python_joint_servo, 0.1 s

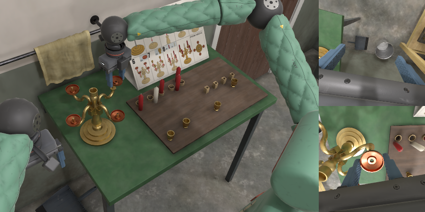R joints 120 18 -106 91 -61 83 56, 758 82 213, -1 2 -100, 19 -98 -2, 47. L joints 158 79 -125 123 117 -110 45, 499 471 300, 0 0 -100, 0 100 0, 110. Torso joints 441. Base. Camera 21 532 1019, 50 -46 -74, -62 -79 7
right.servo_j([2.093, 0.315, -1.856, 1.593, -1.065, 1.443, 0.982])
right.gripper.move(0.047)
left.servo_j([2.759, 1.381, -2.186, 2.145, 2.045, -1.926, 0.783])
left.gripper.move(0.110)
torso.move(0.441)
base.move(0.000, 0.000, 0.000)

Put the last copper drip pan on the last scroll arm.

right.servo_j([2.085, 0.309, -1.857, 1.589, -1.068, 1.433, 0.984])
right.gripper.move(0.044)
left.servo_j([2.759, 1.381, -2.186, 2.145, 2.046, -1.926, 0.784])
base.move(0.000, 0.000, 0.001)
